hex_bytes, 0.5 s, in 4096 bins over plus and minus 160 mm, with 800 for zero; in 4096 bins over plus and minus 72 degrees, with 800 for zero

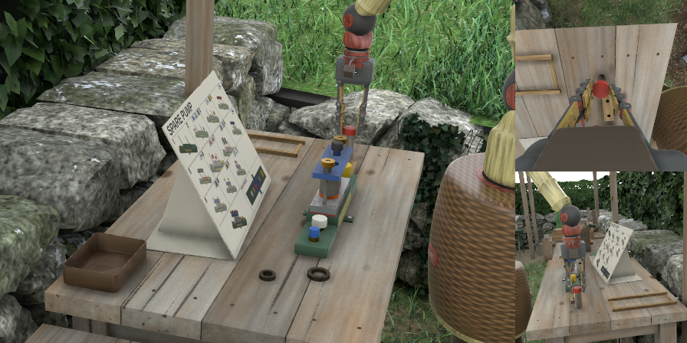R 271 711 2088, 0 100 0, 97 0 -26, 34. Base. Camera 804, 2 38 93, 100 -5 0

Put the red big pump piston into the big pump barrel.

55E82A503800800800FFF800800800
